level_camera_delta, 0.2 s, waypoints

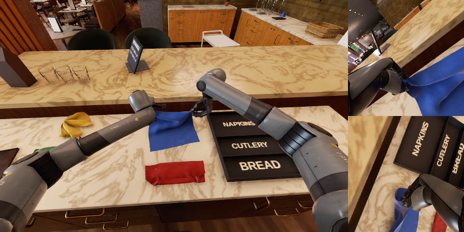R 110 515 540, -69 70 17, 68 71 -18, 0, tips 14 42 124, 24 48 124, 6 51 126, -13 48 121. L -120 524 533, 0 100 10, 6 9 -99, 0, tips 16 -41 124, 24 -52 125, 6 -49 126, -13 -48 121. Base. Head -3 46. Camera 644, 0 72 70, 100 0 0

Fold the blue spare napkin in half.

R500508506500500500500t506529486i498483492m500488494r500500500 L499508505501500500500t505471486i498519491m500510494r500500500 B500500500 E501501
